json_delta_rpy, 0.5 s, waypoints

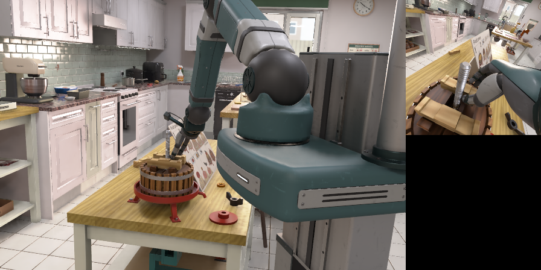R 114 -634 186, 37 -24 -90, -45 -89 5, 34, tips 15 22 125, 21 72 126, 4 71 125. Base. Camera 368 613 531, -27 -94 -21, -96 26 4

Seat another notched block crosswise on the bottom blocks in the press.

{"arm": {"position": {"x": -2.2, "y": 40.3, "z": 39.0}, "rotation": {"roll": 0.6, "pitch": 0.2, "yaw": 0.1}, "thumb": {"thumb_x": -0.5, "thumb_y": -0.5, "thumb_z": -0.6}, "middle": {"middle_x": 0.0, "middle_y": -0.2, "middle_z": 0.0}}}
